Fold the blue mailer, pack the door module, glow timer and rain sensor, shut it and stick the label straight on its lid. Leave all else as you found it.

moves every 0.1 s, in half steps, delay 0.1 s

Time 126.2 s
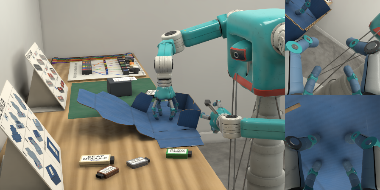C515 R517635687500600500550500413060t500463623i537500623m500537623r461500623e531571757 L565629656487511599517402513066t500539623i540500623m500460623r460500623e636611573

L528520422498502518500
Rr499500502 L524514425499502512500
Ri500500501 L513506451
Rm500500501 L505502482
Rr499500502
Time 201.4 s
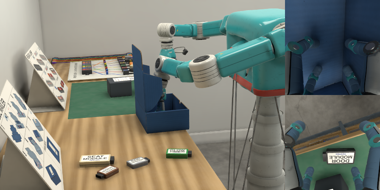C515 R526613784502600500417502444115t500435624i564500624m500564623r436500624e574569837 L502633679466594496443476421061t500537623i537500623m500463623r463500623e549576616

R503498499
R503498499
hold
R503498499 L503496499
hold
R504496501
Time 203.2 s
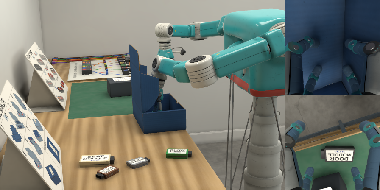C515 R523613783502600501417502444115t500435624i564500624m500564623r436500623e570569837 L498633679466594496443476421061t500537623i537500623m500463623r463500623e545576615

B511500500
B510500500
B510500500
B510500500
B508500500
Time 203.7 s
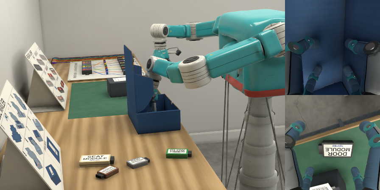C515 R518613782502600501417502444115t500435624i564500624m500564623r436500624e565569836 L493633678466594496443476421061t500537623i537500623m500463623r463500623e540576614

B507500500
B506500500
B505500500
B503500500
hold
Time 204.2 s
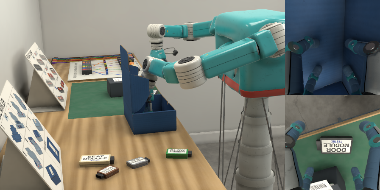C515 R514613782502600501417502444115t500435624i564500624m500564623r436500624e561569835 L489633678466594496443476421061t500537623i537500623m500463623r463500623e536576614

B501500500
B503500500
B505500500
B507500500
B508500500
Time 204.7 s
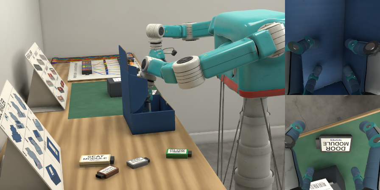C515 R512613782502600501417502444115t500435624i564500624m500564623r436500624e559569835 L487633678466594496443476421061t500537623i537500623m500463623r463500623e534576614

B509500500
B510500500
B509500499
B508500499
B506500499
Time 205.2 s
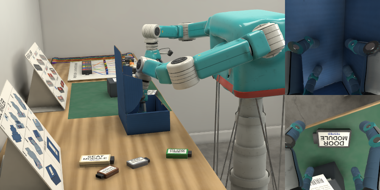C515 R508613781502600501417502444115t500435624i564500624m500564623r436500624e555569835 L483633677466594496443476421061t500537623i537500623m500463623r463500623e530576613

B504500499
hold
hold
hold
R498518499t500506500i496500500m500495500r504500500 L518464502t500508500i507500500m500493500r492500500 B500500500
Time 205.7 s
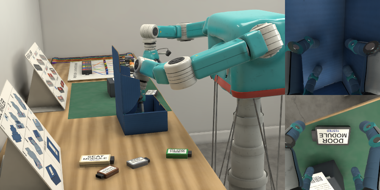C515 R506613781502600501417502444115t500435624i564500624m500564623r436500624e553569835 L481633677466594496443476421061t500537623i537500623m500463623r463500623e528576613

R497542498499500502500 L534430506t500516500i515500500m500485500r484500500
R498558496m500495500r504500500 L545408508t500519500i519500500m500481500r481500500
R496564495501500503500i497500500m500495500r504500500 L554402505
R496560495501500503500t500501500i496500500m500495500r504500500 L571416495
R499554497t500501500m500495500r504500500 L587436481
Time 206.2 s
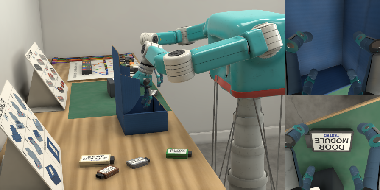C515 R505625780501600500417501444104t500441624i560500624m500558623r441500623e554575833 L490616678466594496443476421095t500555623i554500624m500446624r447500623e527568610

R501544498499500502500t500502500i496500500m500495500r504500500 L598456465
R500530500t500503500i496500500m500495500r504500500 L597470445r499500500e515468438
R502514501t500503500m500495500r504500500 L572486411e532464406
R503504499t500504500i496500500m500495500r504500500 L546496381499500497500e555476378
Ri496500500m500495500r504500500 L530504369497508491500
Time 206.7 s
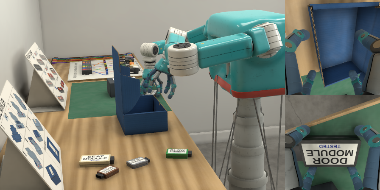C515 R504636780500600500417500444094t500444624i555500624m500551623r446500623e555580832 L512605665466594496443476421100t500557623i557500623m500443623r443500623e531561595

Rt500504500i496500500m500495500r504500500 L524508371495520482500e588496383
Rt500503500i496500500m500495500r505500500 L516514383493546481500e599496391
R500496500t500504500i496500500m500495500r505500500 L512522395494572484500e605484404
Rt500503500i496500500m500495500r505500500 L512526400491588492500
Rt500504500i501500500m500501500r505500500 L511526401488594499500
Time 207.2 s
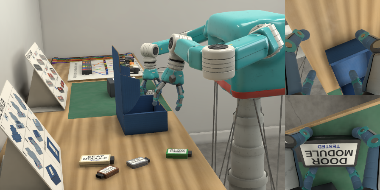C515 R504636780500600500417500444083t500449624i550500624m500545623r452500623e555581832 L518609633478597501419482445100t500557623i557500623m500443623r443500623e555558564

Rm500501500r505500500 L508526405487594498500
Ri494500500m500494500 L507526406487592491500
Rt500508499i484500498m500485498r513500498 L509526407484590487500
Rt500514498i476500497m500477496r521500496 L509524407484590487500
Rt500514498r521500496 L510524410486590486500
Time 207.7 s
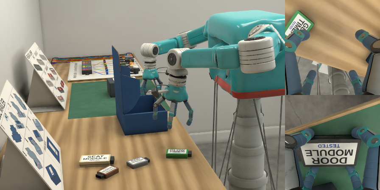C515 R504636780500600500417500444079t500452623i549500623m500544623r455500623e555581832 L521616607488599507404486526100t500557623i557500623m500443623r443500623e577552552

L509524415486584486500
L506520430488570489500
L504510462493540496500
L502500489498514499500
hold
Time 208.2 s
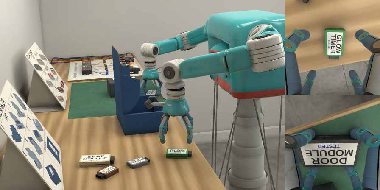C515 R504636780500600500417500444076t500453623i548500623m500543623r456500623e555581832 L522622588500600501439500580100t500557623i557500623m500443623r443500623e582551551

hold
L502498501
hold
hold
R500496500
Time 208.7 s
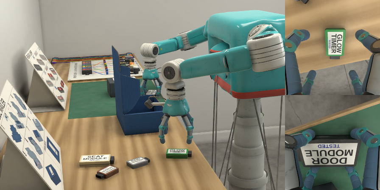C515 R504636780500600500417500444076t500453623i548500623m500543623r456500623e555581832 L522622588500600501440500580100t500557623i557500623m500443623r443500623e582550551

hold
R502496501
hold
Lt500498500i499500500m500501500r501500500
R500486500 L502510504t500495500i496500500m500504500r505500500
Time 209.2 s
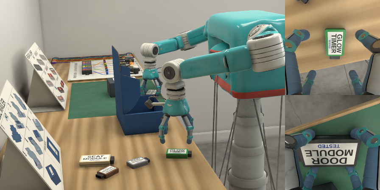C515 R504636780500600500417500444076t500453623i548500623m500543623r456500623e555581832 L523622588500600501440500580100t500557623i557500623m500443623r443500623e582550551

R500472500 L503530507t500495500
R500450500 L503546507i496500500m500504500r505500500e486516503
R501430498 L503552507t500498500i496500500m500504500r505500500e485520504
R498420484500512500500 L502542504i496500500m500505500r505500500e491526503
R497424462500528500500 L502532501t500498500i496500500r505500500e493522503
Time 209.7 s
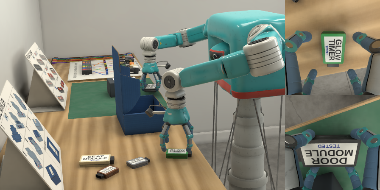C515 R504626780500600500417500444076t500453623i548500623m500543623r456500623e554576833 L523631589500600501440500580091t500552623i553500623m500448623r449500623e580554551

R492440430500554500500i478499497m501479495r520499496e436494462 L500518500t500497500i496500500m500505500r505500500
R486458399500576500500i478499497m501479495r520499496e412506437 L500506500t500497500i495500500m500505500r505500500
R484468381499590497500i478499497m501479495r520499496e401492424 Lt500497500i495500500m500505500r505500500
R483468371498596499500i478499497m501480496r520499496e400464416 Lt500497500i495500500m500505500r505500500
R486468373500594500500i478499497m501480496r520499496e409454413 Lt500497500i495500500m500505500r505500500
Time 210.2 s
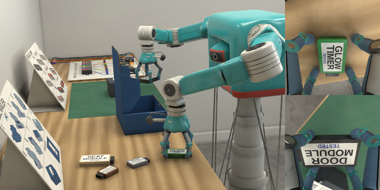C515 R501612759500600500400500495076t500453623i548500623m500542623r456500623e535574821 L523636589500600501440500580081t500548623i546500623m500454623r456500623e579557551

R491470374500586500500i478499497m501480496r520499496e419454405 Lt500496500i495500500m500505500r505500500
R501476373498562499500i478499497m501480496r520499496e431466398 Lt500495500i495500500m500505500r505500500
R515482370497534501500i478499497m501480496r520499496e442484392 L502498501t500495500i495500500m500505500r505500500
R528486372499514502500i478499497m502480496r520499496 Lt500495500i495500500m500499500r499500500
R532488372i478499497m502480496r520499496e462480381 Lt500495500i499500500m500499500r499500500
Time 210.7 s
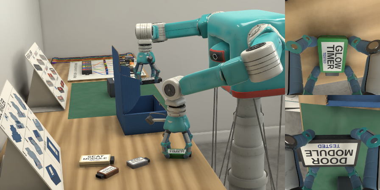C515 R500606724500600500417500555076t500453623i548500623m500542623r456500623e514564795 L523636589500600501440500580070t500542623i540500623m500459623r461500623e579557551

R515494380i478498497m502480496r520499496e472476390 Lt500499499i498500499m500503499r503500499
R487504397498500503500i478498497m502480496r520498496 Lt500494499i490500498m500513498r513500498
R460518420497500505500i478498497m502480496r520498496 Lt500488497i481500495m500521495r520500495
R440528438497500508500i478498497m502480496r520498496 Lt500485497i478500494m500523494r522500494
R446544459i478498497m502480496r520498496
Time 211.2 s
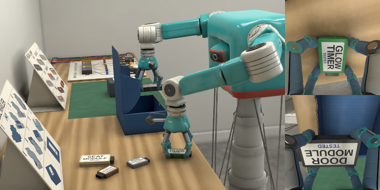C515 R499607695498600500418498557076t500453623i548500623m500542623r456500623e508561767 L523636589500600501440500580065t500540623i538500623m500461623r462500623e579557551

R464558478499498504500i478498497m502480496r520498496
R480568494i478498497m502480496r520498496
R488572499499500502500i478498497m502480496r520498496
R494566498i478498497m502480496r520498496
R496556499i478498497m502480495r520498496
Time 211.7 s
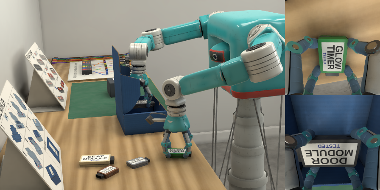C515 R490623689495600500418496557076t500453623i548500623m500542623r456500623e509568760 L523636589500600501440500580064t500539623i537500623m500462623r462500623e580557551

R497540501i478498497m502480495r520498496
R500526500i478498497m502480496r520498496
R500514500i478498497m502480496r520498496
Ri478498497m502480496r520498496
Ri478498497m502480496r520498496
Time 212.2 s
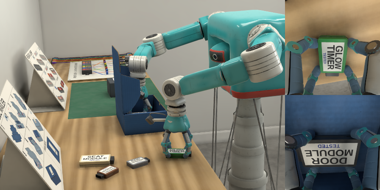C515 R488634688495600499418496557076t500453623i548500623m500542623r456500623e511574759 L523636589500600501440500580064t500539623i537500623m500462623r462500623e580557551

Ri478498497m502480496r520498497
Ri479498497m502481496r519498497
Rt500506500i490499500m501491499r509499499 L502488501
Rt500499500i501500500m500500501r499500500 L502474501
Rt500498500i502500500m500501500r498500500 L502450501
Rt500497500i503500500m500502500r498500500 L502428501
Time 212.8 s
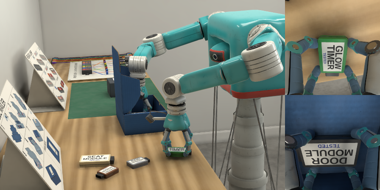C515 R488634689495600499418496557079t500452623i549500623m500544623r455500623e511574759 L523633589500600501440500580064t500539623i537500623m500462623r462500623e580554551

R503492499t500497500i503500500m500503500r497500500 L501420510498512499500
R503480499t500492500i508500500m500512500r489500500 L497424527500530500500
R504452498t500483499i517500499m500522499r480500499 L493438553500554500500
R507418497t500480500i520500500m500525500r476500500 L489454577500580500500
R511400498i515500500 L488466590500594500500e434508523
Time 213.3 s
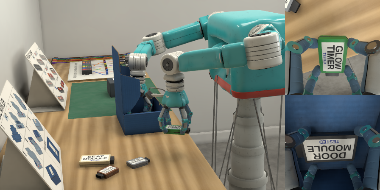C515 R489630688495600499418496557098t500443623i558500624m500554624r445500623e510571759 L522616595500600500460500592064t500539623i537500623m500462623r462500623e579549552

R521398502i507500500r491500500 L485470594500598500500
R545414516t500498500e494468523 L486470596500594500500
R574440533 L487472599500586500500i480499495m501521495r521499495
R575464557 L488476608500562500500i480499495m501521495r521499495
R554478582 L486480621500534500500i480499495m501521495r521499495
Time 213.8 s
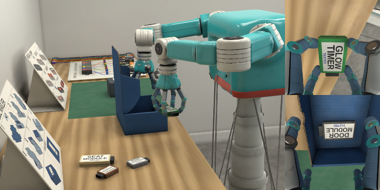C515 R501606693494600499418496557126t500427623i573500623m500573623r428500623e508561768 L518608623500600500549500587064t500539623i537500623m500462623r462500623e555553564

R520486600498506499500 L484486629500512500500i480499495m501521495r521499495
R490488609498514499500 L483490633i480499495m501521494r521499494
R468476591494538501500 L472496618i480499495m501521494r521499494
R454456561489568505500 L452506590499500504500i480499495m501521494r521499494
R448442538486586507500 L432518558500500507500i480498495m501521494r521499494
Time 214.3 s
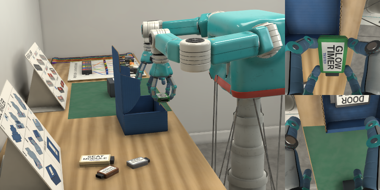C515 R500601718493600496432497573126t500427623i573500623m500573623r428500623e513558792 L511606656500600499557500582064t500539623i537500623m500462623r462500623e533556589

R444438530483594508500 L421530536500500507500i480498495m501521494r521499494
R444438530483596508500 L435544519500500507500i480498495m501521494r521499494
R444436530483596508500 L461560508i480498495m501521494r521499494
R443436527483594508500 L481570499i480498495m501521494r521499494
R442436526484590509500 L489574498i480498495m501521494r521499494
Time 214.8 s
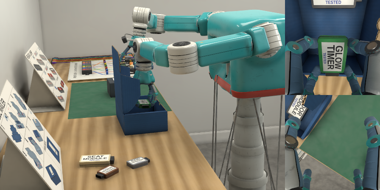C515 R486587725481598492504509600126t500427623i573500623m500573623r428500623e515552797 L496616663496600499557503582064t500539623i537500623m500462623r462500623e529561598

R426434510485572512500 L494568498i480498495m501521495r521498494
R404432486488544514500 L497556498i480498495m501521495r521498494
R386428465494520516500 L497538498i480498495m501521494r521498494
R377428457498506518500 L498524499i480498495m501521494r521498494
R393434440498500518500 L500512500i480498495m501521494r521498494
